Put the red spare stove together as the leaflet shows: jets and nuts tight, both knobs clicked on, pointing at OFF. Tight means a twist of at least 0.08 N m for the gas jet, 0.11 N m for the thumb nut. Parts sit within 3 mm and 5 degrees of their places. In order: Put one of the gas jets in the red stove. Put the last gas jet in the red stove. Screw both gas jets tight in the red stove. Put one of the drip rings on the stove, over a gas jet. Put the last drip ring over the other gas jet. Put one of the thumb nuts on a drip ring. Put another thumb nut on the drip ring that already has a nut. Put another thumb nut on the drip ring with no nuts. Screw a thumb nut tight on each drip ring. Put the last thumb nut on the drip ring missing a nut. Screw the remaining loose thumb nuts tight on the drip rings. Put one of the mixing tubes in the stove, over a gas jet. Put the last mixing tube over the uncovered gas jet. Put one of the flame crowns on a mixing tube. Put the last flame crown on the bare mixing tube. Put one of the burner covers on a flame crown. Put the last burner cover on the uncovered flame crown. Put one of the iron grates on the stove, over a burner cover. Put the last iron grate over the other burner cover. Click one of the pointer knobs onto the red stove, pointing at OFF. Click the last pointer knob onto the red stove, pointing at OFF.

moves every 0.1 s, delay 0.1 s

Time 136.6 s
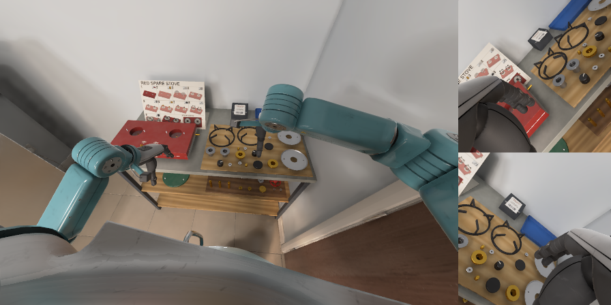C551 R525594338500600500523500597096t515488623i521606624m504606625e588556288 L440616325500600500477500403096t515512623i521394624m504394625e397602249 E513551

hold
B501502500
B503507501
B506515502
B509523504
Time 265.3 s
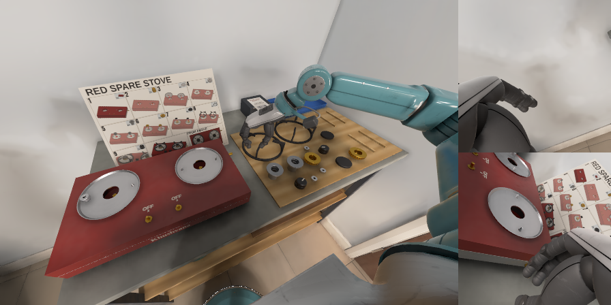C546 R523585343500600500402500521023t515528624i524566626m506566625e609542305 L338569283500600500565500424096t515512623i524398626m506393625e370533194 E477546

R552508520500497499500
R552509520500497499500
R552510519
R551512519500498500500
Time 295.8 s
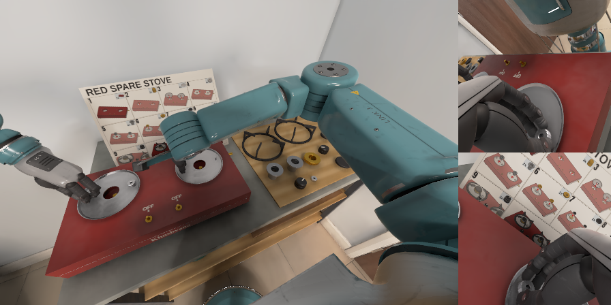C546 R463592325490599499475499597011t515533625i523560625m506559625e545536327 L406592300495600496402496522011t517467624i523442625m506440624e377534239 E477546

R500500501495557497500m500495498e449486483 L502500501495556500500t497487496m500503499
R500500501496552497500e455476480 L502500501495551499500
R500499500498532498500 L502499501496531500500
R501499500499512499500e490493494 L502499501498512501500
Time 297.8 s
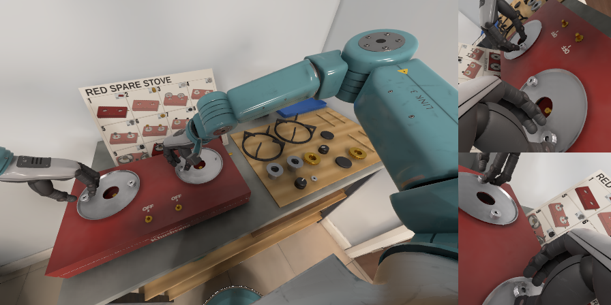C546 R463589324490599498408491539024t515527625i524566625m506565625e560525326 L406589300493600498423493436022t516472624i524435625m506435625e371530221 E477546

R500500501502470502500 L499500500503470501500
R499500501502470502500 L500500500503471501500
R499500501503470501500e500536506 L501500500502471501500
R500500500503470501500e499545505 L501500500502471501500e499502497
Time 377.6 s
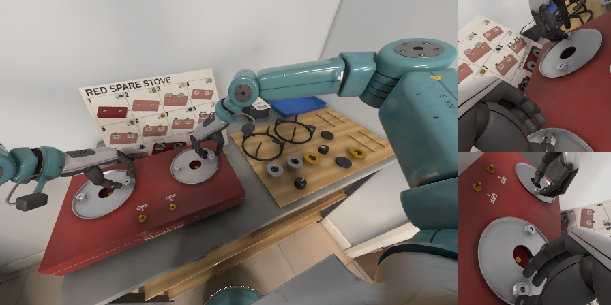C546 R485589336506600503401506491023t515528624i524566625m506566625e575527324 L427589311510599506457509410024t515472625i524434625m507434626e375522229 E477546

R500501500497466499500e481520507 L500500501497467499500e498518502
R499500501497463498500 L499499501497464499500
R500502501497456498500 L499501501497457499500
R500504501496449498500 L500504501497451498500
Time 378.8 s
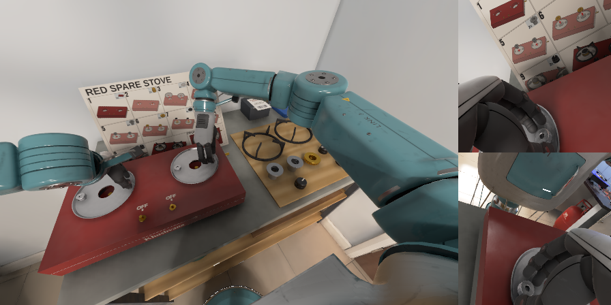C546 R485591335508600500478502402023t515528624i524566625m506566625e543540326 L427591311507600506569500427024t515472625i524434625m507434626e384526248 E477546

Rt500504500i500496500m500496500 L500501500t500495500i500504500m500505500
R500501500t500505500i500495500 L500502500t500494500i500505500m500506500
Rt500505500i500495500m500495500 L500503500t500494500i500505500m500506500
Rt500504500i500495500m500495500 Lt500499500i500505500m500506500
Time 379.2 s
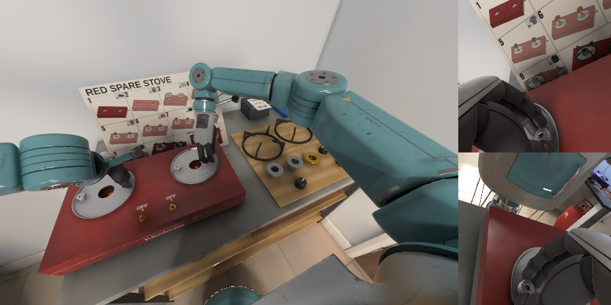C546 R485591336508600501479502402016t515531624i524562625m506562625e543540326 L427592311507600506569500427016t515469625i524438625m507439626e384526248 E477546

R500501500t500499500i499500500m500495500 Li500505500m500501500
Rt500504499i499498499m500499499
R501501500501507500500t501510497i499496498m500498498 L500501500500506500500t500492498i499501499m499503498
R501501501503527501500t501514496i499494498m500496497 L500501500502524501500t501487496i499503498m499506497e487501480
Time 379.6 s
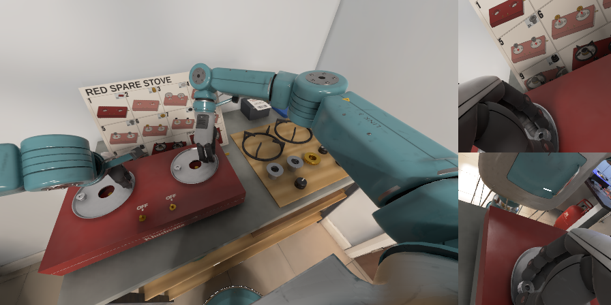C546 R485592335508600501478503403014t515531625i524561625m506560625e543540327 L427592311507600506568500427014t515469625i524441626m507440626e384526248 E477546

R500500500504545502500t501511497i499495499m500496498 L500500500504542501500t501487496
R500500500505554502500t502511497m500495498e556492500 L500499500505550502500t501487496i499504498m500506498
R500500500504554503500t502513496i499494498m500494498 L499500501505550502500t500487496i499505498
R500500500504547503500i499493498e542485494 L500500501504543501500t500486495i499506498m500507497e492497475
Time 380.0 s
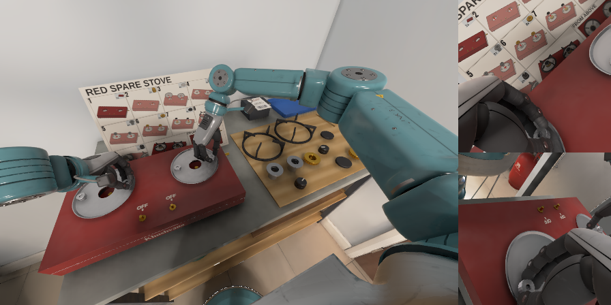C546 R485592336508600503424508435012t514533624i524560625m506560625e560538327 L427592311508599506516505401011t516467624i524441625m506441625e377528236 E477546

R500500500503540503500t502514496 L500500500503537501500
R500500500503537502500e520477493 L500500500503534501500e501491493
R500500500503535502500 L500500501503532501500t499486496
R500500500503532502500 L500500502504530501500e497513499
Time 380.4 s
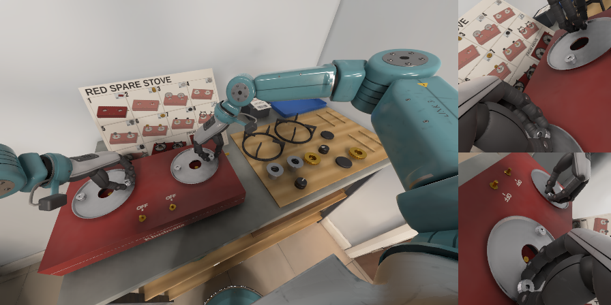C546 R485592336506600504401507488012t514533624i524560625m506560625e573531325 L427592311510599506464509407010t516466624i524441625m506441625e374526229 E477546

R500500500502531501500 L500500502503530501500
R500501500502534501500e501498499 L499500501503532501500
R500501500503538501500e498510503 L500499501504536501500
R500500501504542502500 L500499501504539501500
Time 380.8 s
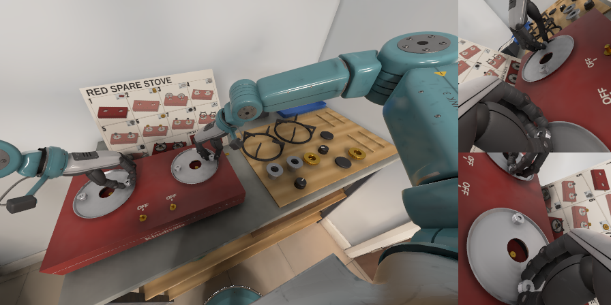C546 R485592336507600504406505535012t514533624i524560625m506560625e575525323 L427593312511599505427511433010t516466624i524441625m506441625e373533230 E477546

R499500501505548502500 L500500501504544502500
R499500501505553502500e462497507 L501500501504549502500
R499500501505556502500t504514496 L501500501504552502500e524508543
R499500502505556502500 L501500501504552502500
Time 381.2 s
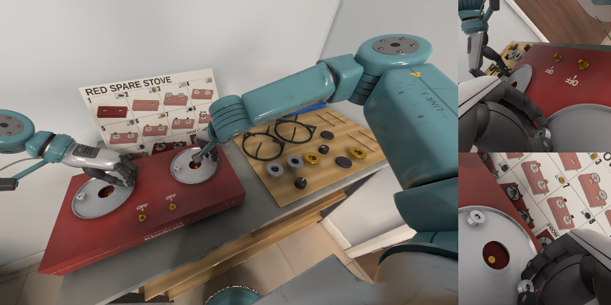C546 R485591335507600506451499587012t514533624i524560625m506560625e566526325 L427592311512599504401512491010t516466624i524441625m506441625e378540241 E477546

R500500501506556502500e443503499 L501500501504552502500
R500501501506556501500e442495493 L501500500504552502500
R499501501505556501500e443484486 L501500500504552503500
R500500502505553501500e453490486 L501499500504549503500
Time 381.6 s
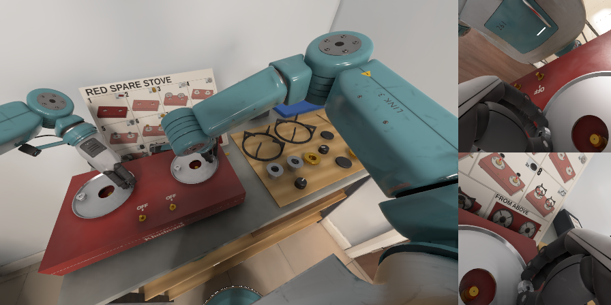C546 R485592335509599506528491596012t515532625i524559625m506560625e544525325 L427592312512599503421508561010t516466624i524441625m506441625e390542258 E477546

R500500501503534500500 L501499500502532502500t498486496i498507498m500507497
R501500501501514499500
L501499500500503501500
R501500501
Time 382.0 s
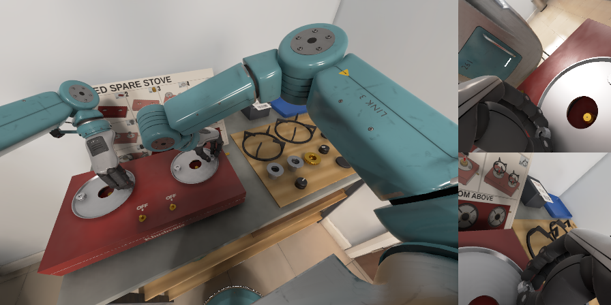C546 R485591335510599506564489576012t514532625i524559625m506560625e531523321 L427592312511599502448505585010t516466625i524441625m506441625e399541266 E477546

hold
Rt502507498i499497499m500497499 Lt499493498i499504499m500504499
R501499501t500501500i500501500m500499500 L501498499t500501500i500501500m500501500
R501497501499488499500t500499500m500501500 L501497499498488501500i500499500m500499500
R501495501497467499500t500499500i500502500m500502500 L500495500496466500500t500501500i500498500m500498500e479499482
R501495501495451498500t501499500i500503500m500503500 L500495500495449499500t500501500i500498500m500497500e466499469
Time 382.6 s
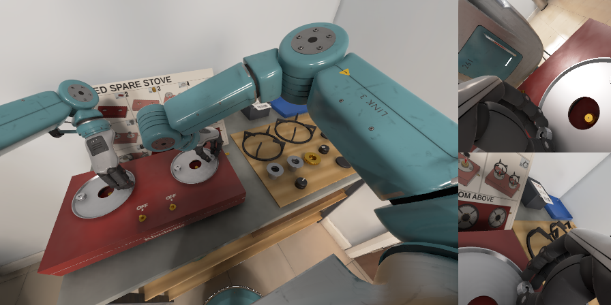C546 R485591335511599507559488580015t514530625i524560625m506560625e532522321 L427591311511599502444505582013t516468625i524440626m506440626e399541265 E477546

R501495500494445497500t500499499i500503500m500504500 L499494499495443498500t500502500i500498500m500497500e460499459
R501497499494443497500t500497499i500504500m500504500 L499496498495443497500t499505499i500496499m500495499e460499452
R501498499495443498500t500498500e558497502 L499498499495443497500t499504499e465496450
R501500499495445498500 L500500499495443497500t499502500i499498500
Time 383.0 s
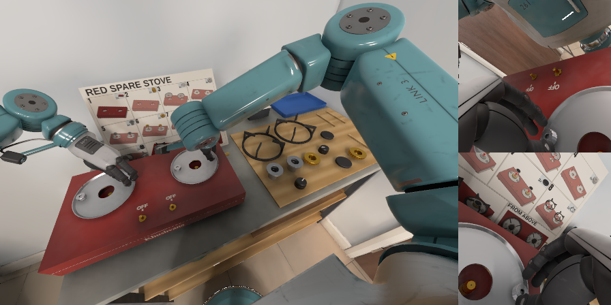C546 R485589336509599507488494599021t514528624i524563625m506564625e551518323 L427590312511599503402510520019t516471625i524437625m506437626e384540250 E477546

R501500500495447498500t501500500i500501500e549505497 L500500499495445498500e483497471
R501500500495451498500e538502495 L500500498496450498500e485479463
R500499501495459499500e525498494 L500499498497458498500e494480480
R500499501496466500500 L499499498498465498500e497472482
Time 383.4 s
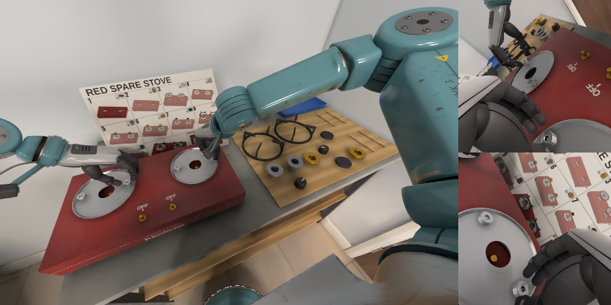C546 R485589335508600506423502564023t515527624i524565625m506566625e570518322 L427590312510599504418511445024t515473625i524434625m506434625e374536233 E477546

R500500501497469500500 L499501499498468498500
R500500501497470499500 L500500499498469498500e503477495
R500500501497471499500e504520504 L502500499497470499500e500493498
R499500501497471499500e502531507 L501500500497470499500e498506501
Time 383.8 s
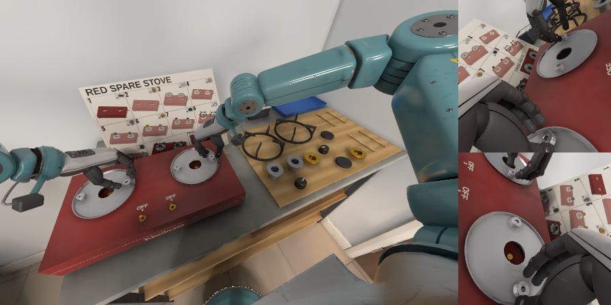C546 R485589335506600505402505522023t515528624i524566625m506566625e575520322 L427590311510599506453510412024t515473625i523434625m506434625e374525228 E477546

R500501501497470499500e498536508 L500500501497469499500e498515504
R500500501497463499500e488538509 L500501501497462498500e500522511
R500500500496454498500 L500502501496452498500
R500502500496447498500 L500504501496446498500
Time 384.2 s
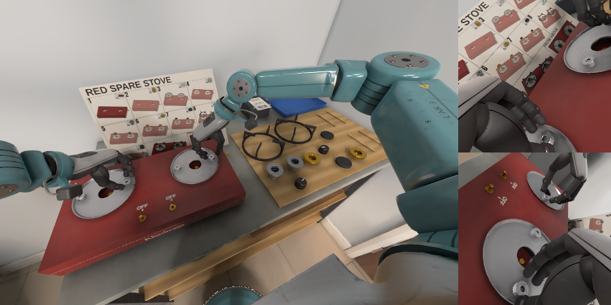C546 R485589336506600503403507476023t515527624i524566625m506566625e573534325 L427590311509599506498506400024t515473625i523434625m506434625e374530230 E477546

R500503501496444498500 L500505501496444499500
R500505500495444498500 L500504500497459499500
R499506500495444497500e437501497 L500502500498481500500
R498505499497460498500e452496496
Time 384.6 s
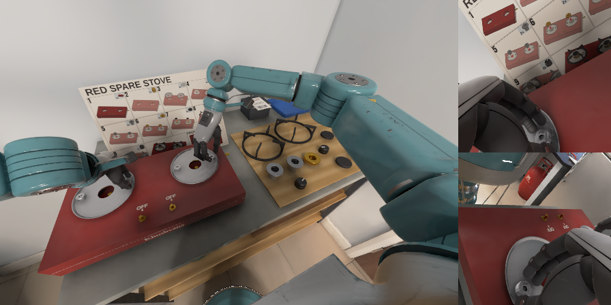C546 R485590336506600501448504415023t515527624i524566625m506566625e554542327 L427591311507600507564500423024t515473625i523434625m506434625e381532246 E477546

R499501500500481498500
hold
hold
hold
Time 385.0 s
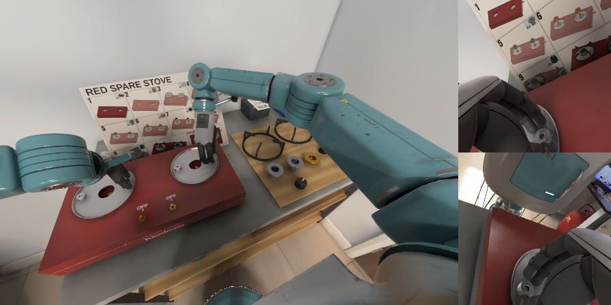C546 R485591336508600500483502402023t515527624i524566625m506566625e542541326 L427592311507600506567500426024t515473625i523434625m506434625e382532247 E477546

hold
R500501500t500501500i500499500m500499500 L500501500t500497500i500501500m500501500
R499502499t500505500i500495500m500495500 L500502500t500493500i500505500m500504500
R499502499 L499502500500499500500
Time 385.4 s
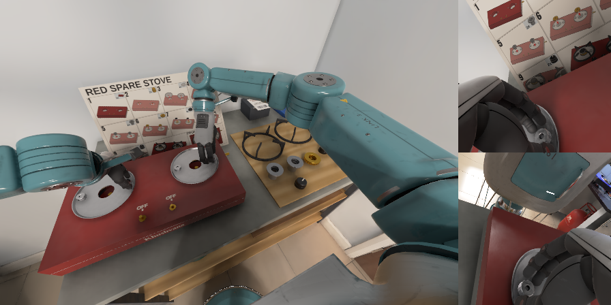C546 R485591336508600501482502402023t515528624i524565625m506566625e542540326 L427592311507600506567500426023t515472625i523435625m506434625e382532247 E477546

Rt500504500i500495500m500495500 Lt500494500i500505500m500505500
Rt500499500i500495500m500495500 Lt500500499i500505500m500505500
R500500500500504500500i500495500m500499500 L500500500500504500500i500501500m500505500
R500501500502523501500t500503499i500499499m500498499 L500500500502521501500m500505500
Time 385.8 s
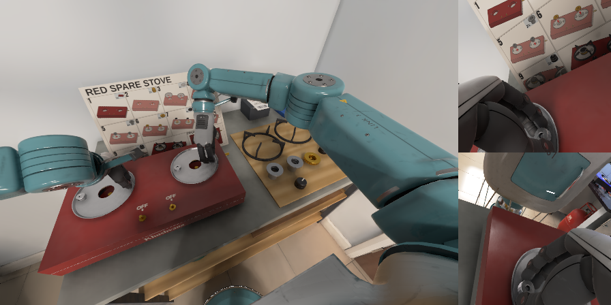C546 R484592335508600501482502402014t515531624i524560626m507561626e542541326 L427592311507600506568500427014t515469625i524440626m506440625e382532247 E477546

R501501501504543502500t501509498i499497498m500496498 L500500500504540501500t500493499i500503499m500500499e480504465
R501500501505553502500t501514496i498494497m499494497e559494501 L500500500504550502500t501487497i499506498m500502498
R501500500505554503500t502514496i498493498m499493497 L500500500504551502500t501483495i499508497m500504497
R500500500504549503500 L501500500504546501500t500488497i499506499m500503499e490498473
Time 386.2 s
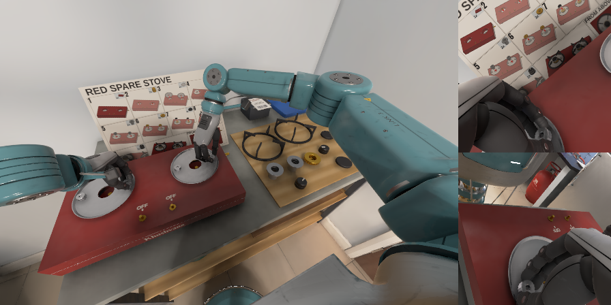C546 R485592335508600502437507422012t515532624i524559625m506559625e558540328 L427592311508600506527504404012t516468625i523441625m506442625e376533236 E477546

R500499500503543503500 L501500500504540501500t500488497i499507498m500503499
R500499501503539502500e526479493 L500500500504536501500t501486496i499508498m500505498
R500500501503537502500 L500501500503535501500t501485495i499508497
R500500500503536502500e511476494 L500501501503534501500m500506497e501502504
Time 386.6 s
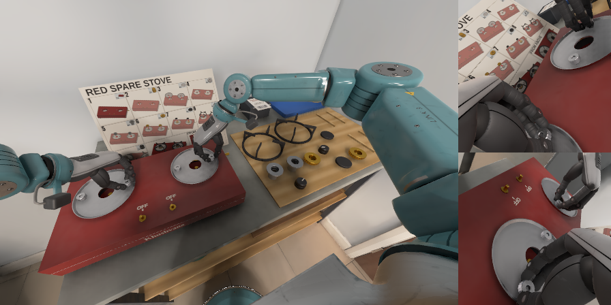C546 R485592335507600503403507477011t515533624i524559625m506558625e573534325 L427592311510599506467509406011t515467625i524441626m506441625e373533228 E477546

R500500500503536502500 L500501501503534501500i498508497
R500500500503537502500e497479496 L500500501503535501500
R500500500503538501500 L501500500504536501500
R500500500503540502500 L501500500504538501500
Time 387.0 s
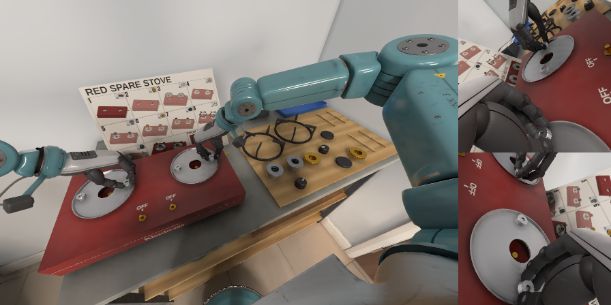C546 R485592335506600505404505529011t514533624i524559625m506558625e575525323 L427592311511599505427511433011t516466624i524441626m507441625e373536230 E477546

R500500500504546502500e475495504 L501500500504543502500e513512531
R500500500505552502500 L501500501504549503500
R499500501506556502500e451496505 L501500500504552502500
R499500501506556502500 L501500500504553502500e531502545
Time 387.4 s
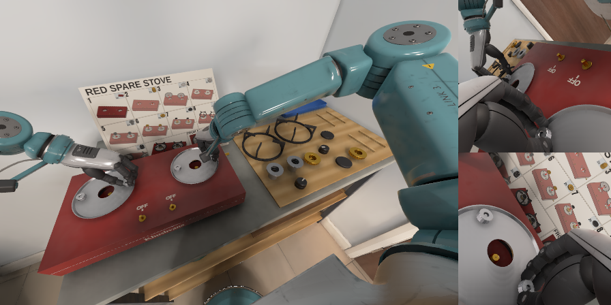C546 R485592335508600505441500581010t515533624i524559625m506558625e565522324 L427592312512599504401512488011t516466624i524441626m507441625e378542242 E477546

R500499501505556502500 L501500500505553502500
R500500501505556502500e445502494 L501500500505553503500
R500500501505556502500e448499490 L501500500504552503500
R500500500505551501500 L500500500504548503500
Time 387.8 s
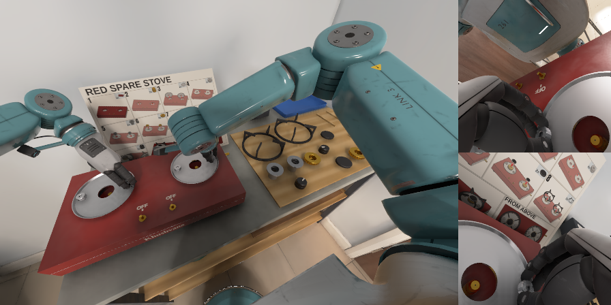C546 R485592335509599506517492598011t514533624i524558625m506558625e543522324 L427592312512599503420508559011t516466624i524441626m507441625e392543260 E477546

R500500500503532500500 L500499500502530503500
hold
R500500500500502500500
hold
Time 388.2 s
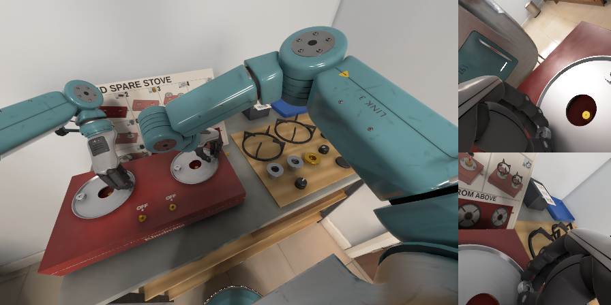C546 R485592335511599506561489579011t514533624i524558625m506558625e532524322 L427592312511599501453504588011t516466624i524441626m507441625e401541267 E477546

L500500499500500500500
Rt502511497i499494498m500496498
Rt501506499i499497499m500498499 Lt500490497i499506498m499504498
R500498501t500502500i500499500m500499500 L500498500t500497499i500502499m500501499
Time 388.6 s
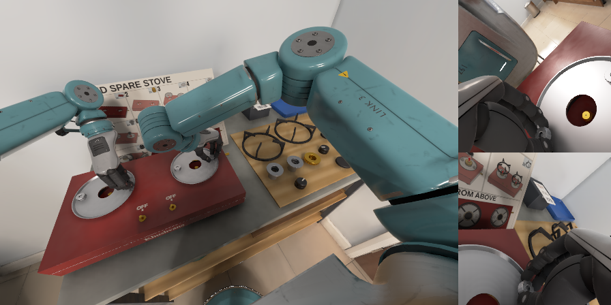C546 R485592335511599506561489579011t514533624i524558625m506558625e532524322 L427592311510599501453504588011t515467624i524441625m507441625e401542267 E477546

R500497501500495500500t500499500i500501500m500501500 L500497500500496500500t500501500i500499500m500499500
R500496500498476499500i500501500e517488502 L500496500498477499500i500498500m501498500e486497489
R501495500496456498500t500499500i500502500m500502500e533483504 L499495500497458499500t500501500i500498500m500498500e472499477
R501495500495446498500t500498500i500503500m500503500e546484505 L499494499496449498500t500502500i500498500m500497500e464501468
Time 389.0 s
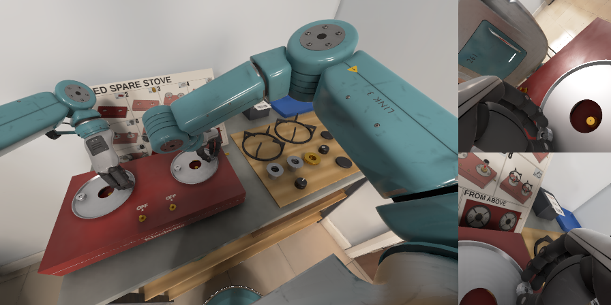C546 R484591335510599506541490591014t514530624i524560625m506560625e534522322 L427591312510599501435506576015t515469624i525439626m507440625e398541265 E477546

R501496499495445498500t500496500i500504500m500504500e553490505 L500495499495448497500t500504500i499495500m500496500e463501461
R500497499495445498500t500498500i500505500m500505500e556497503 L500497500495448497500i499496500m500496500e465500458
R500499499495445498500t501499500 L500499500496447497500
R501500500494445499500e553506498 L500500499496448497500e472496455
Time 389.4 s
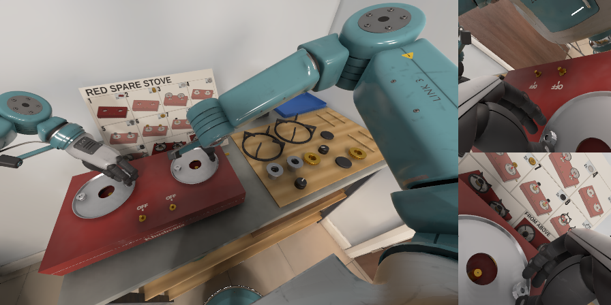C546 R485589335509599507464497593022t514528624i524564625m506564625e555518324 L427590312511599503401510511022t515472624i524434626m507435625e384541251 E477546

R501500500494447499500m501501500 L500500499496450497500
R501500501495453499500e529499494 L500500499497456498500e488495476
R500500501496460499500 L500500500497461498500e490485474
R499499502496464499500 L499500500498464498500e495475481
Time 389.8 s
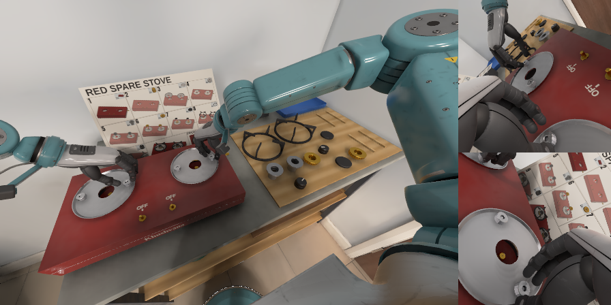C546 R485589335507600505411504546023t515528624i524566625m507566625e572519322 L427590312510599504416511446023t515472624i524434626m507435625e374539234 E477546

R499499501497465500500e507516503 L500499499498467498500
R500500501497466500500e503530507 L501500499497469498500
R501501501497467499500e500536508 L501500499497469498500
R500501501497466499500e497522505 L501501500497468499500e500496499
